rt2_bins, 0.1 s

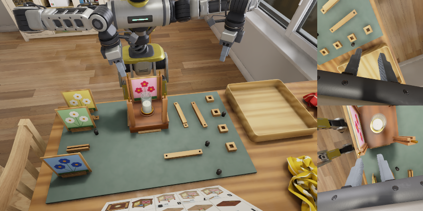R 389 -99 270, 1 18 -98, 100 -1 1, 30. L 370 329 283, 0 0 -100, -77 64 0, 36. Base. Camera 993 -46 732, -65 10 -75, 15 99 0

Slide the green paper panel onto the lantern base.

0 135 107 123 128 128 128 185 128 128 128 128 128 128 172 128 128 128
